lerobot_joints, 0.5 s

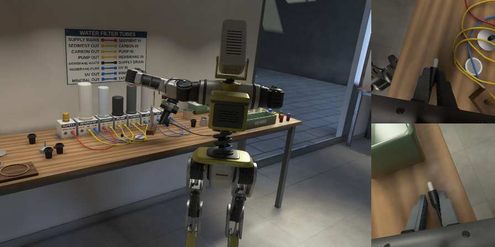R joints 82 -1 -120 51 -107 74 -61, 576 -95 15, 28 -41 -87, -83 -56 0, 21. L joints 110 73 -126 132 -91 103 12, 240 353 138, -34 37 -86, 73 69 0, 13. Torso joints 422. Base. Camera -1544 95 727, 95 6 -31, 9 -99 7
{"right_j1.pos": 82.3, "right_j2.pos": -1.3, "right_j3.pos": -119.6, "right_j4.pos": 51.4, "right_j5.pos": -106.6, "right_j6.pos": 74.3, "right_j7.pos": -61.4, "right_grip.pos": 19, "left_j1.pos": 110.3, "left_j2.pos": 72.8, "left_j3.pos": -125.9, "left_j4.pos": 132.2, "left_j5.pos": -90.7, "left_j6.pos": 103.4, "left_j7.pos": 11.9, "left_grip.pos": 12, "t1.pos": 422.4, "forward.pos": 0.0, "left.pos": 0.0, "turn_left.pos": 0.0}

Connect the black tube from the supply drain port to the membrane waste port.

{"right_j1.pos": 82.2, "right_j2.pos": -1.3, "right_j3.pos": -119.8, "right_j4.pos": 51.5, "right_j5.pos": -106.8, "right_j6.pos": 74.2, "right_j7.pos": -61.0, "right_grip.pos": 0, "left_j1.pos": 110.3, "left_j2.pos": 72.8, "left_j3.pos": -125.9, "left_j4.pos": 132.2, "left_j5.pos": -90.7, "left_j6.pos": 103.4, "left_j7.pos": 11.9, "left_grip.pos": 0, "t1.pos": 422.3, "forward.pos": 0.0, "left.pos": 0.0, "turn_left.pos": 0.0}
